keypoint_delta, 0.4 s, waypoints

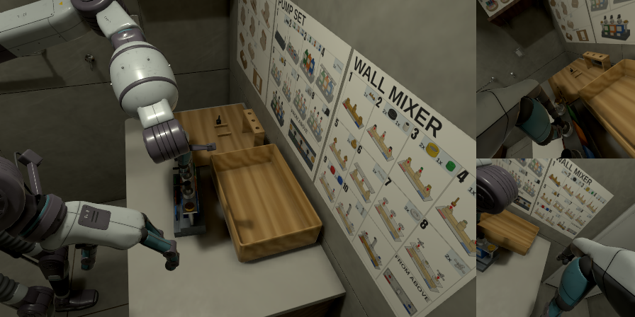R -183 502 263, 0 100 0, 99 0 11, 119, tips 21 -14 152, 30 130 154, 6 130 154. L -149 641 638, 1 100 8, 20 8 -98, 5, tips 20 -40 153, 24 -76 155, 9 -54 83. Camera 1711, 2 69 72, 100 -2 0

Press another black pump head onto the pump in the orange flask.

R499500501t500500500i500500500m500500500 L500499500500501496499500505t500502500i500498500m500500502
